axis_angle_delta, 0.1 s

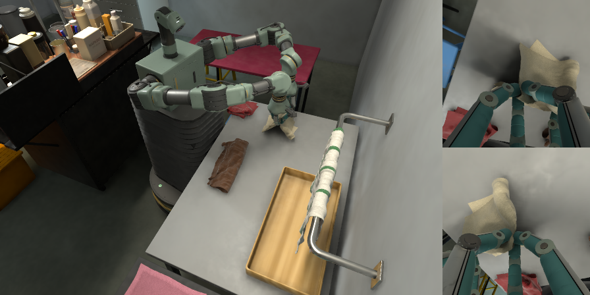R 530 126 866, 1 12 -99, -74 -67 -9, 4, tips 0 -16 145, 2 -1 146, -12 4 146. L 511 228 867, 6 -11 -99, 95 -31 9, 4, tips 0 17 146, 3 2 147, -9 -2 147. Base. Camera 935 -808 1769, -43 53 -73, 81 59 -4

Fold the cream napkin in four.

right position: 0.0 -1.3 2.5; rotation: 0.28 -0.96 0.00 3.3; gripper: 0.2; thumb: 0.0 0.8 -0.4; index: -1.5 -0.7 -1.0; middle: 1.5 -0.6 -0.8
left position: -0.1 -1.2 2.5; rotation: 0.14 -0.99 0.00 3.1; gripper: 0.6; thumb: 0.0 -0.9 -0.4; index: -1.7 0.6 -1.1; middle: 1.7 0.6 -1.0
base: 0.0 0.0 0.0
